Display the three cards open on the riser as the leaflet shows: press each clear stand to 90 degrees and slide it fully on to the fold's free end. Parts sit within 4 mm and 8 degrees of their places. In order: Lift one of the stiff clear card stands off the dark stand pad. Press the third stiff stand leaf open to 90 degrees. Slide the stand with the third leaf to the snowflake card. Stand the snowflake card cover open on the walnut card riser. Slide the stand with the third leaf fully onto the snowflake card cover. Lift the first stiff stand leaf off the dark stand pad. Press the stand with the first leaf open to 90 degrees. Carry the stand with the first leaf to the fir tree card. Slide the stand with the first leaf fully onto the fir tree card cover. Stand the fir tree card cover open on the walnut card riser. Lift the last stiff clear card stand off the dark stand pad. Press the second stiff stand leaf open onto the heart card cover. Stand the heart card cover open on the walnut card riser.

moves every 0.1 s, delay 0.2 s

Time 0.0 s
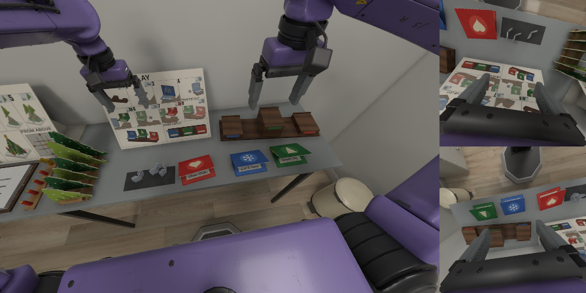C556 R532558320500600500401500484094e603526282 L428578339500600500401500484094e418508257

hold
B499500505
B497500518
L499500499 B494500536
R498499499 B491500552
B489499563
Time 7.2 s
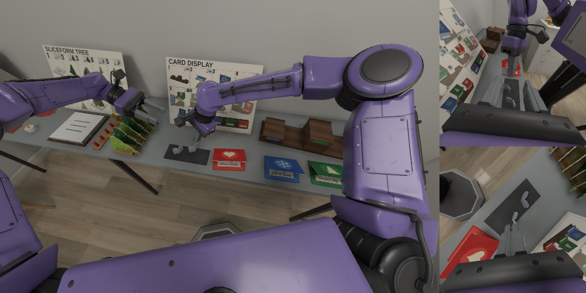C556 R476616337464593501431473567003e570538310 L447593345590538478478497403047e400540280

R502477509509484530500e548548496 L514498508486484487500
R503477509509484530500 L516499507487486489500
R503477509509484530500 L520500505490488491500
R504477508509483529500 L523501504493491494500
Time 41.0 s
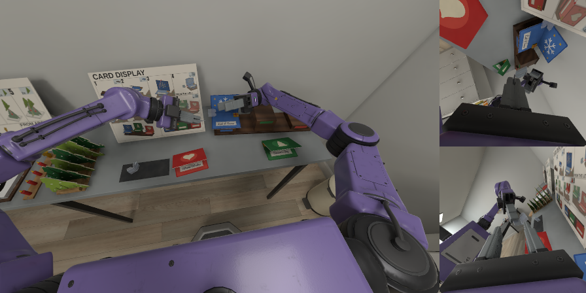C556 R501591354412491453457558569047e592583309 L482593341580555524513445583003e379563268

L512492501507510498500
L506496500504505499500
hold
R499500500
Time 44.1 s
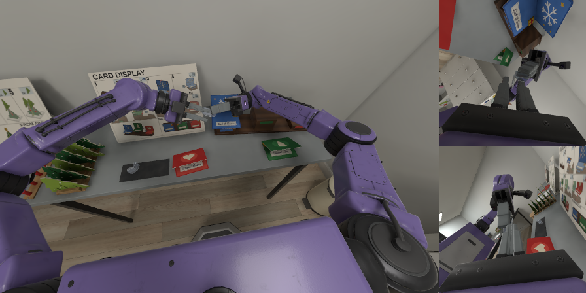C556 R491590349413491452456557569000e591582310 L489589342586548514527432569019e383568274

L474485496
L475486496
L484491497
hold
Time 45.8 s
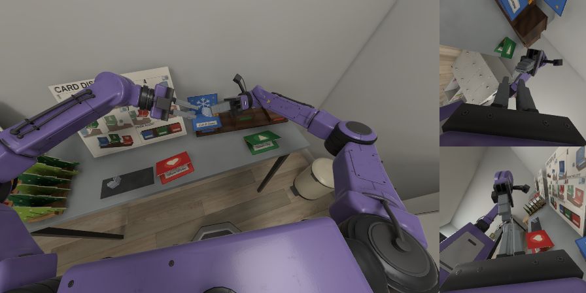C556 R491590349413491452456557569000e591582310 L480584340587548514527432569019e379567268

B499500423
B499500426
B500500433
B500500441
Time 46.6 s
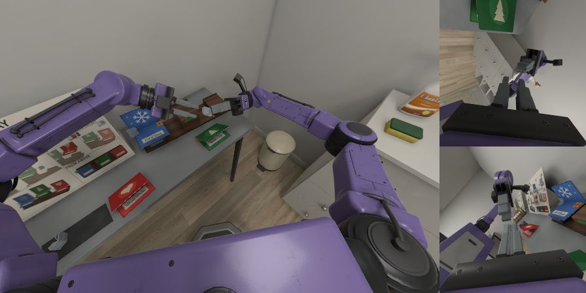C556 R492590349412491453456557569000e591583310 L480584340586548514527432569019e379566269

R497500500 L497500499
L498500500
hold
hold
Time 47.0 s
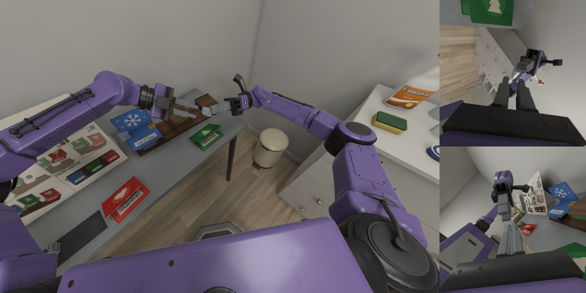C556 R491590349413491452456557569000e591583310 L480584340586548514527432569019e379567269

R501500500 L501500500500499500538
R503502503502500499500 L502504501500493502500
R506504506505501498500 L504509502501486504500
R511506510509502497500 L508515503501478506500
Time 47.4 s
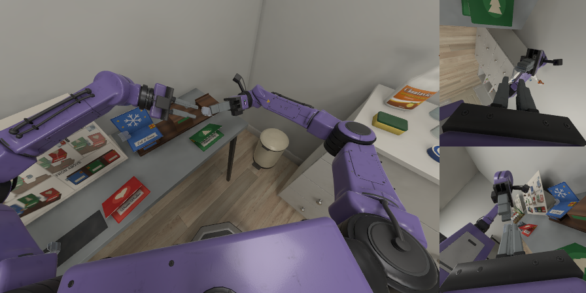C556 R491590349413491452456557569000e590583310 L480584340586548514527432569033e379567268

R515508514512503496500 L510517504502472508500
R518509516513503496500 L510518503502470508500
R519510517514502495500 L509517502503470507500
R519511518514502495500 L508516502503472507500e520446502
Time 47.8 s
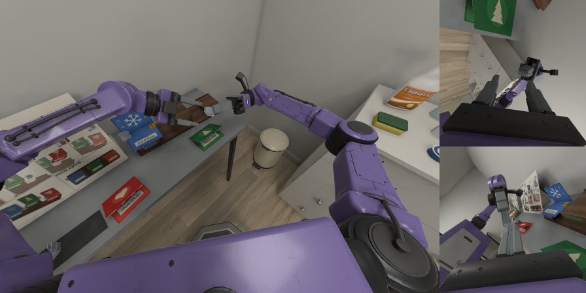C556 R494592352412497453459553574000e591581310 L482588341579553531516433573057e378561266

R518510518514503495500 L507516501502473507500e525455508
R518511518514503495500 L506516501502473507500e527471516
R519511519515503495500 L506517502502470508500e531483525
R520511520516503494500 L507517503503467508500
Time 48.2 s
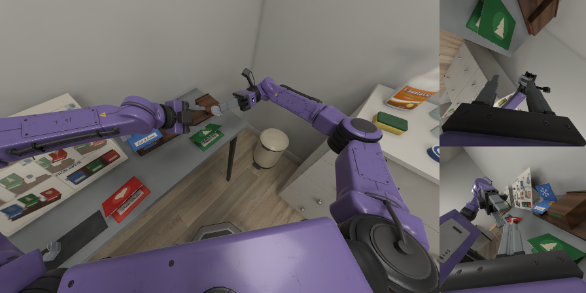C556 R500595358411509456464542583000e592579310 L485594342560558555498432573057e383545267

R521512521517503494500 L507517503503466508500
R523512522517503494500 L508517501504465508500
R523512522516503494500 L508518500504465509500
R522511521516503495500 L507520499503466510500
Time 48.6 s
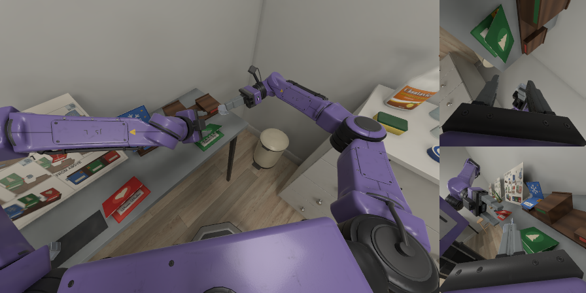C556 R507599364410521462469529590000e593577310 L487600343532561572480430569057e395540275

R519510519514503495500 L505523500503467510500e579491525
R517509517513503495500 L504526502502470509500e575500521
R513507514511502496500 L502530505502476507500e561509517
R511506512509502497500 L500533508501483505500e544514514
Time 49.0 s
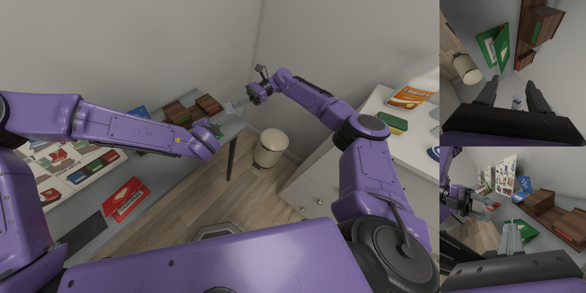C556 R514603371410533470473514595000e593576310 L489607343497560580463425555057e418534285

R508505509507502497500 L498531509e526517511
R506503507506501498500 L497525508e512515509
R504502504 L497515505e504510505
hold
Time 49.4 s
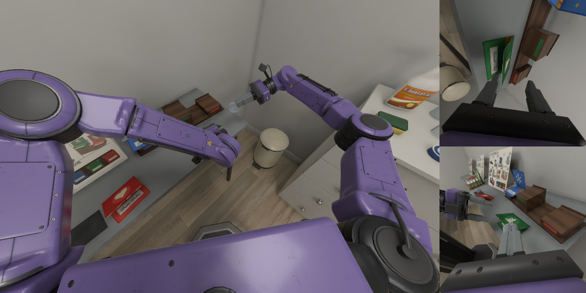C556 R518605376411539476476504597000e593575310 L489616345475558578457422545057e434537290

hold
hold
L500501501
L498507507
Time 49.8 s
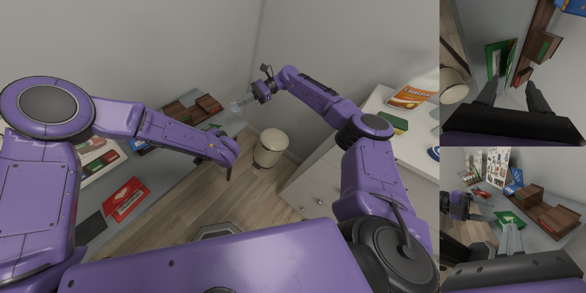C556 R519605377412541478476501597000e594575310 L489620347474558577457421544057e435540292

L495513513
L493517518
L493518519
L493516518
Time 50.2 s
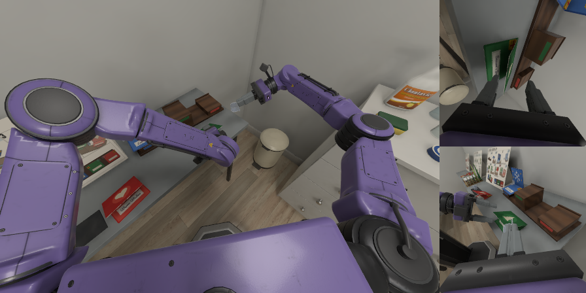C556 R519605377412541478476501597000e594575310 L488623349474558577457421544057e435541292

L494513516
L496508511
hold
hold
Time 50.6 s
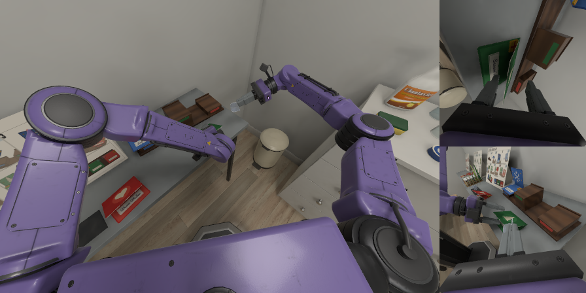C556 R519605377412541478476501597000e594575310 L486628355474558577457421544057e435545294

L500500500500500500460
L500500500500499500460
L500500500500499500460
hold
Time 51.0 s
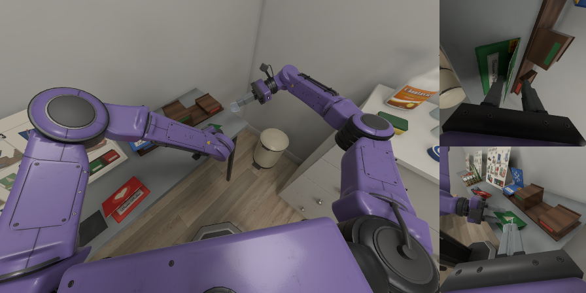C556 R519605377412541478476501597000e594575310 L485628356474558577457421544025e435546294

hold
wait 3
L499489501498501497500e488496498
L497477502496501495500e479489495
L496461503493501492500e469482490
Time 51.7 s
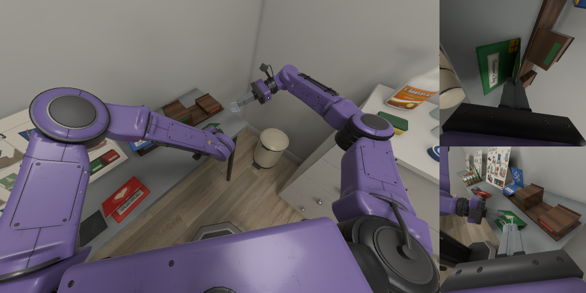C556 R519605377412541478476501597000e594575310 L486629356474558577456422544004e436546294

L495451504491502491500e466479486
L497444503490504492500e464478483
L499441501491507493500e465480482
L501440500492510494500e468482482
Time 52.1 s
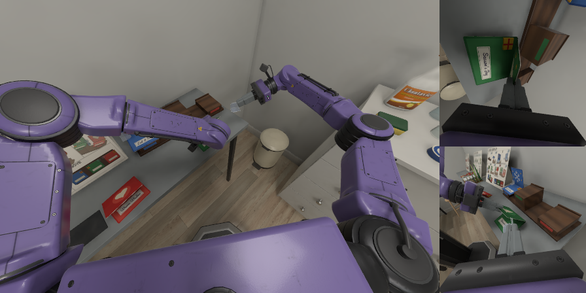C556 R519605377412541478476501597000e594575310 L484617357480566573451429551004e427542292

L502441499493511494500e471485482
L503445499494511495500e476488484
L503451499495510496500e481492487
L502461499496508497500
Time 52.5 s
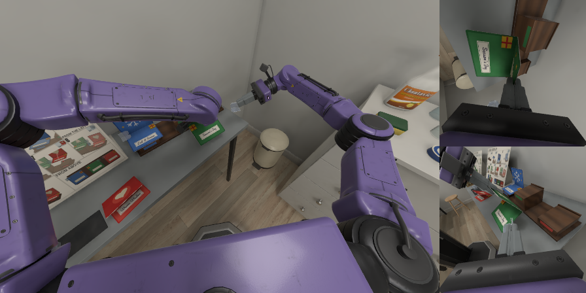C556 R519605377412541478476501597000e594575310 L485597357492573567452438562004e417536286

L501472499497506498500
L501483499
hold
hold
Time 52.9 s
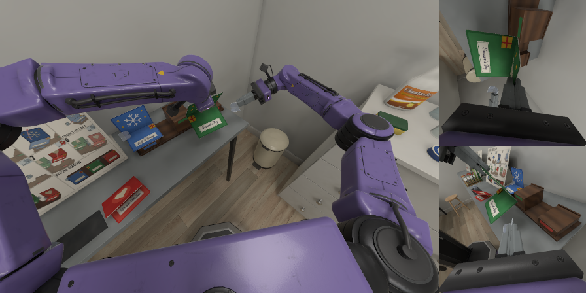C556 R519605377412541478476501597000e594575310 L485585357501577564456442569004e411533282

hold
hold
B504500503
B515500512
B530501526
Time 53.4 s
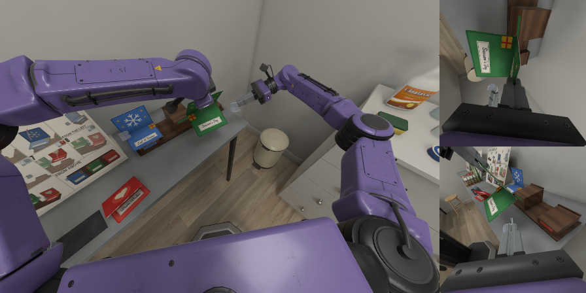C556 R519605377412541478476501597000e594575310 L485583357501577564456443569004e411533282

R497503504 L497503505499500499500 B544502539
B554502547
B558502548
B557502548
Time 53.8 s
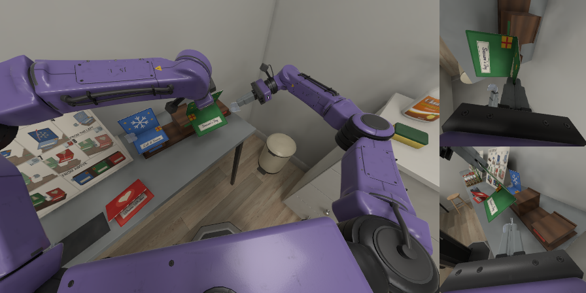C556 R519605377411541478476501597000e593575311 L485583357501576565457442569004e410533283

R500498498 L500498497 B549502543
B537501533
B522501519
L502497496
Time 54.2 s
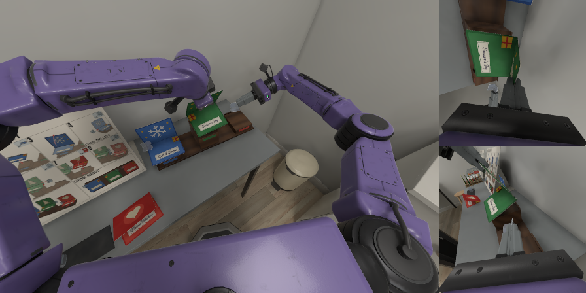C556 R519606376412541477476502597000e594575309 L485584357502577564456444570004e411533281

R503497496 L504497495
hold
hold
hold
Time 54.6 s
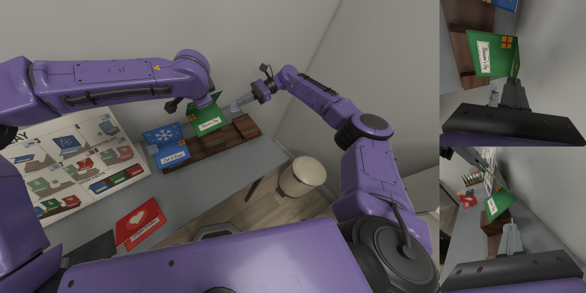C556 R519605377412541477476501597000e594575310 L485584357502577564456443570004e411533282

hold
hold
hold
hold
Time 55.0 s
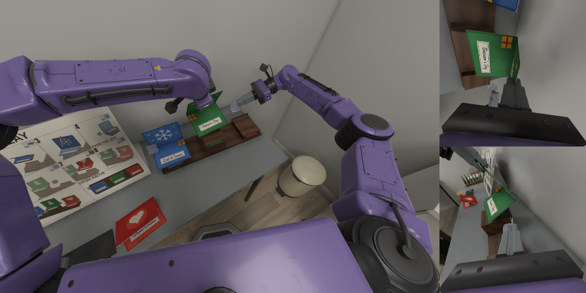C556 R519605377412541478476501597000e594575309 L485584356502577564456443570004e411533281

hold
L502495495499504499500
L504490489498509498500
L505493486498510498500
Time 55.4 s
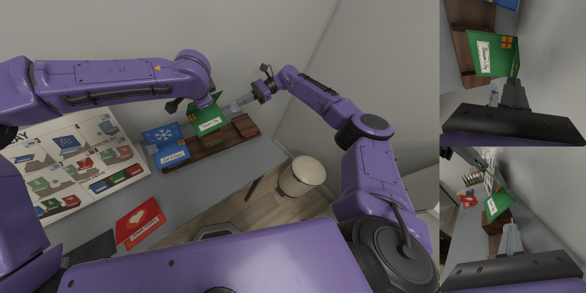C556 R519605377412541478476501597000e594575310 L485584357502577564456443570004e411533282

L504501487498509498500
L502510492499506499500
L501513497
L501511499
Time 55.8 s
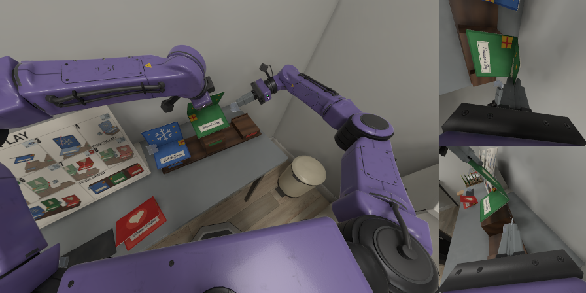C556 R519605377412541478476501597000e594575310 L487582353509578562462445575004e407533281

hold
hold
hold
hold
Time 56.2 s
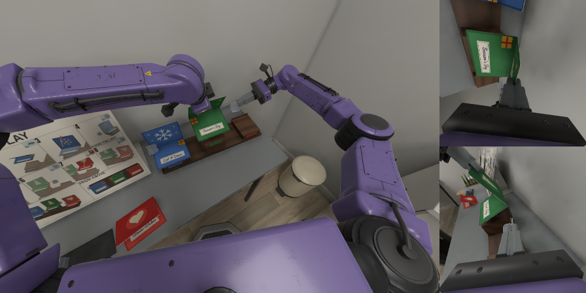C556 R519605377412541478476501597000e594575310 L487585352511578561464446576004e406535280

L499508500
L500515499e499508504
L500522499
L500524499
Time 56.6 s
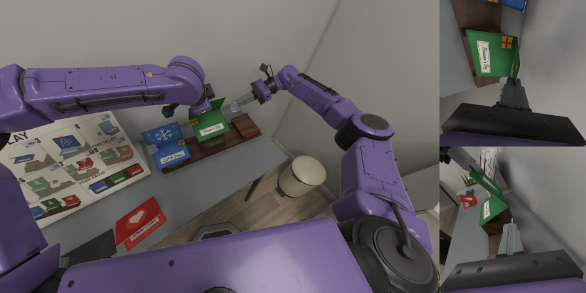C556 R519605377412541478476501597000e594575310 L487587352511578561464446576004e406535281

L500525499500500501500
L500524499
L500522499
L500519499e500509505
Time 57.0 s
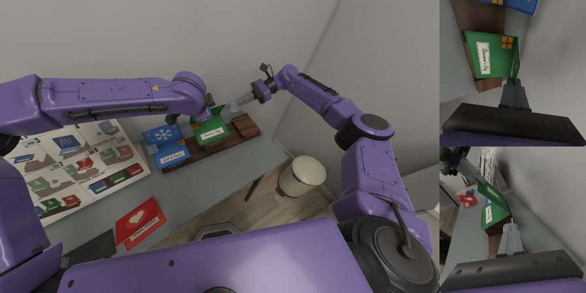C556 R519605377412541478476501597000e594575310 L487594352511578561464446576004e406537282

L500513499
L500507499499500500500
R500503498 L498501503496500498500
R500507496 L497498506491500496500
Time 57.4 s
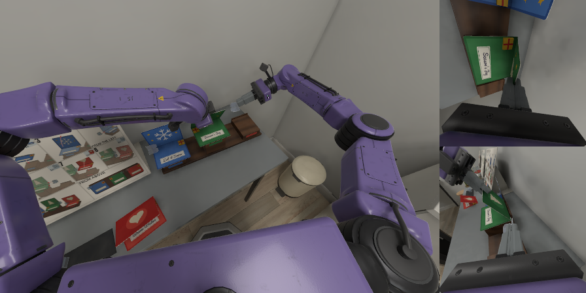C556 R519605377412541478476501597000e594575310 L487600352511578561464446576004e407540284

R500511494501501500500 L495496511485500493500
R499514492501501499500 L494494513481500491500
R497514493 L492494515479500490500
R494512493 L493495515479500489500
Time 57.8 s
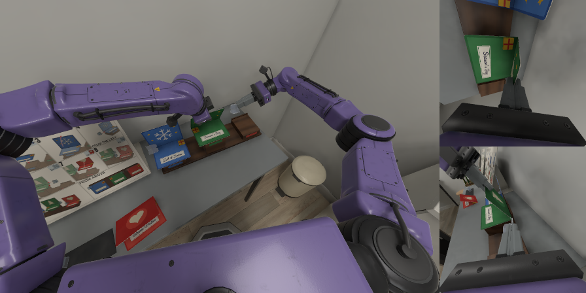C556 R519607376411541478477501597000e595575309 L486600354514584552462456581004e406541284

R491509494501500500500 L493497515480500490500e504518510
R488507495 L493497515482500490500
R487505496 L495496512486500492500
R487504497 L496495509490500494500
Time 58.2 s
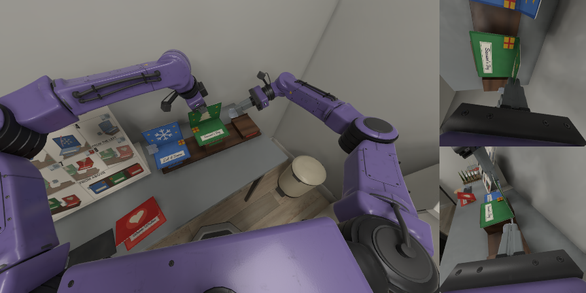C556 R517611373412542479477500597000e597576308 L484598358524592531458481589000e406546287

R487503497 L498496505495500497500
R488502497
R490501497
R492501498
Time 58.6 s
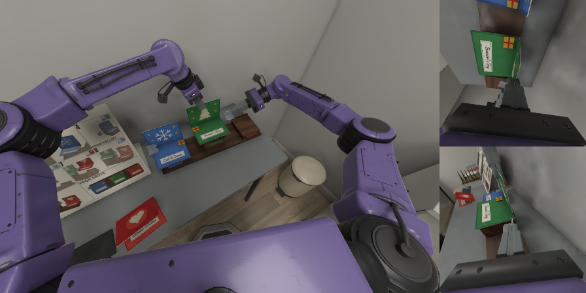C556 R513613372412542479477500597000e596577308 L483597361530593520457495590000e409549289

hold
hold
R499500500
hold
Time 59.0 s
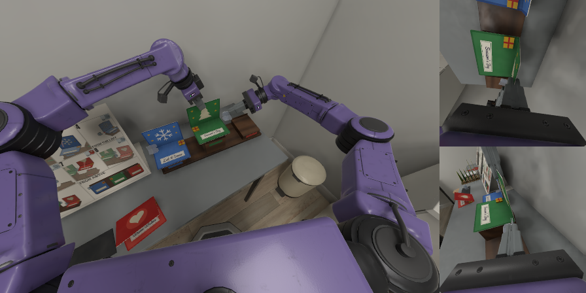C556 R510613372412542479477500597000e595577309 L483597361530593520457495590000e409549289

hold
R498500501502500501500
R496501501503500501500
R495502501504500502500
R494502500
R495502499502500501500
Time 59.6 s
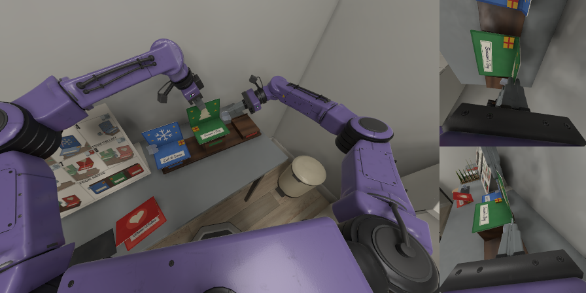C556 R509614372411542480477498597000e595577309 L483597361530593520457495590000e409549289

R496502499
R497502499
R497502500
R497501501
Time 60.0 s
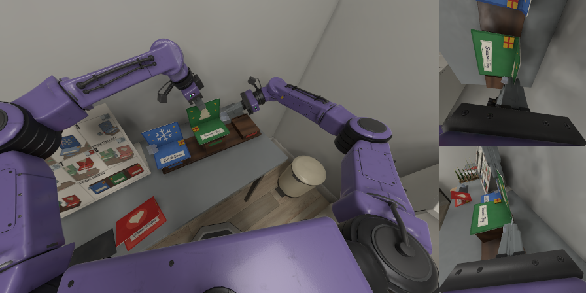C556 R508614372411541481477495597000e595578309 L483597361530593520457495590000e409549289

R497501501
R497501501500499500500
R497502501500498500500
R496502501500495500500
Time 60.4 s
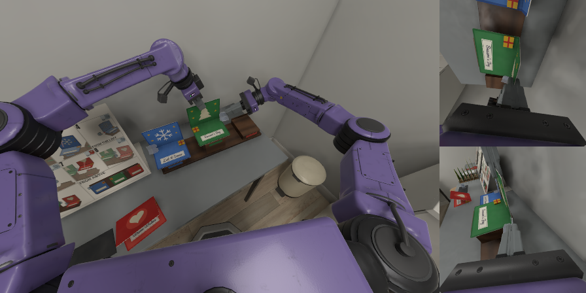C556 R507615372411541481477495597000e594578309 L483597361530593520457495590000e409549289

R496501501500493499500
R496500502500491499500e478504510
R495500502500490499500e474505511
R494500501500490500500
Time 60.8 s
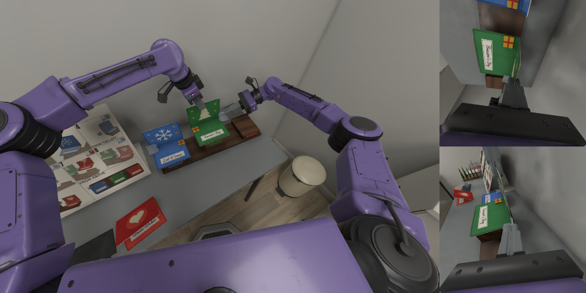C556 R506615372412541476471495596000e591578311 L482597361530593520457495590000e409549289

R493500500501490500500
R493500498501493500500
R492499497500495499500
R492499497
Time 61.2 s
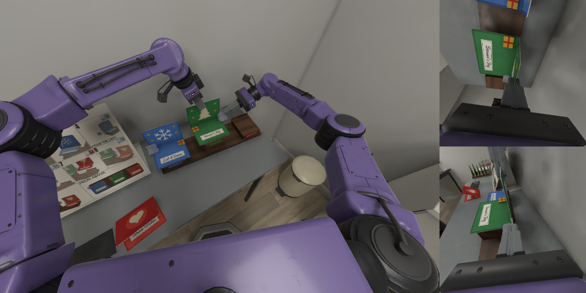C556 R504615372416541466460495592000e583579314 L482597361530593520457495590000e409549289

R492499497
R494500497
R495500498
hold
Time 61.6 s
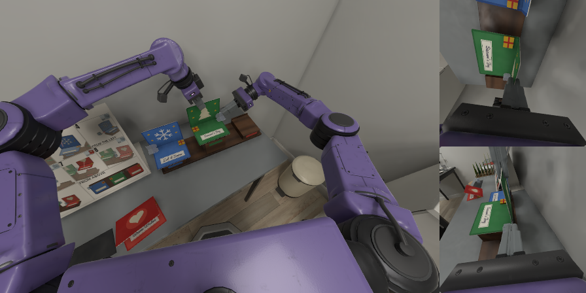C556 R502614371417542463457496590000e579579315 L483597361530593520457495590000e409549289

hold
R499500499500500500512
hold
R499500500
